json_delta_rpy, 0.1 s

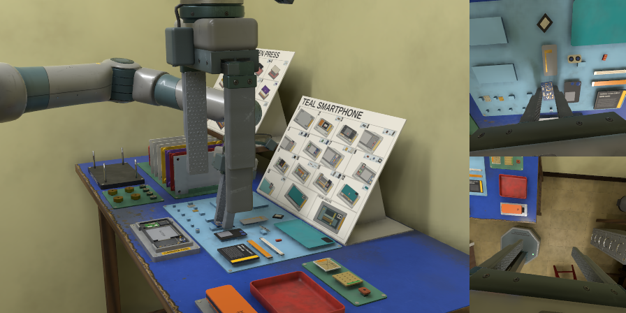R 389 -349 1118, 0 0 -100, 0 -100 0, 128. L 603 259 820, -21 -2 -98, 16 -99 -2, 30. Base. Camera 219 -871 1285, 33 91 -25, 94 -35 -2

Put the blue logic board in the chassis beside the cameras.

{"left": {"position": {"x": -6.6, "y": -3.1, "z": 7.2}, "rotation": {"roll": 0.1, "pitch": -0.7, "yaw": -0.3}, "grip": 0.22}}
